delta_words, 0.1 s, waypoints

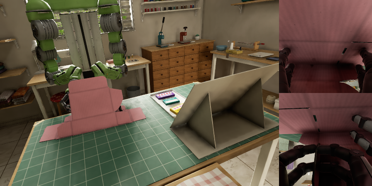R -352 373 682, 21 52 -83, 97 0 25, 0, tips 19 -22 131, 18 -7 127, -18 -7 125, -18 -22 129. L -213 428 718, 15 79 -60, 97 0 25, 126, tips 18 76 146, 18 -77 145, -18 -74 147, -18 74 147. Base. Camera 453, -4 41 91, 100 9 0

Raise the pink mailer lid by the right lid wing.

R left 1 down 9 away 9 tipaway 1t500508494i500489487m500491493r500515494 L right 2 down 10 near 1 tipaway 0 close 4t503488504i500512505r500499500 B500500500
